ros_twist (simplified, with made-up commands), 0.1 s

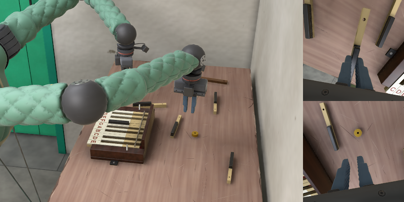R 851 84 143, 0 0 -100, 99 -14 0, 16. L 570 337 101, -1 0 -100, 26 -97 0, 10. Base. Camera 893 -1283 1024, -11 84 -53, 99 13 1

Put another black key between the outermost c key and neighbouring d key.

right_twist: {linear: {x: 0.002, y: -0.003, z: -0.001}, angular: {x: 0.00, y: 0.00, z: 0.00}}
right_gripper: {position: 0.016}
left_twist: {linear: {x: 0.034, y: -0.229, z: 0.068}, angular: {x: 0.00, y: 0.04, z: -0.39}}
left_gripper: {position: 0.000}
cmd_vel: {linear: {x: 0.000, y: 0.000}, angular: {z: 0.00}}
